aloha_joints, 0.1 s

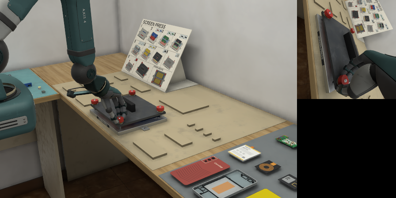R joints -16 39 140 -41 -25, 458 111 55, 18 -21 -96, 82 58 3, 21, tips 14 28 124, 23 64 125, 6 65 125. Torso joints 689. Base. Camera -45 -924 568, 48 80 -36, 85 -53 -3
[-0.272, 0.685, 2.442, -0.709, -0.434, 0.22, 0.014, 0.028, 0.124, 0.023, 0.064, 0.125, 0.006, 0.065, 0.125, 0.689, 0.000, 0.000, 0.000]

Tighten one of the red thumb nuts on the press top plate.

[-0.232, 0.671, 2.421, -0.621, -0.011, 0.05, 0.018, 0.053, 0.116, 0.022, 0.054, 0.121, 0.005, 0.054, 0.120, 0.689, 0.000, 0.000, 0.000]
